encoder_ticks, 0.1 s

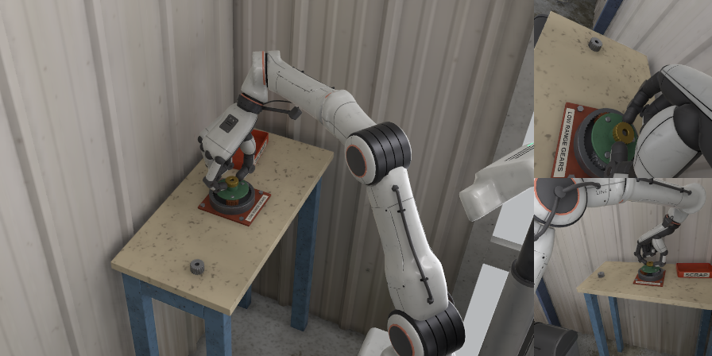R joints 35 30 71 1 107 -140, 600 -229 800, -1 0 -100, 39 92 -1, 17, tips 25 40 154, 25 93 156, 9 64 90, -15 60 80, -31 59 73. Torso joints 229. Camera 17 874 1880, 31 -70 -65, -91 -42 2
2448,2393,2855,2064,3267,456,17,25,40,154,25,93,156,9,64,90,-15,60,80,-31,59,73,229

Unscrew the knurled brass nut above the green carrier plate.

2461,2287,3010,2201,3021,719,22,24,36,155,24,96,157,9,63,97,-14,56,87,-30,56,81,229
